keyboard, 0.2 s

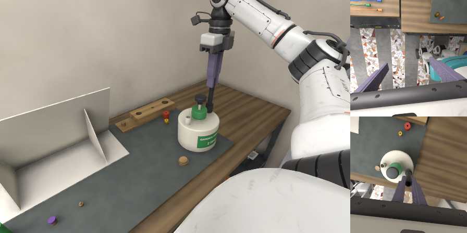R 135 253 577, 0 100 0, 68 0 73, 18. L -337 135 -254, 0 100 0, 62 0 78, 128. Base. Head -51 35. Camera 506, 0 57 82, 100 0 0

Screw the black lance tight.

R> e24 x18
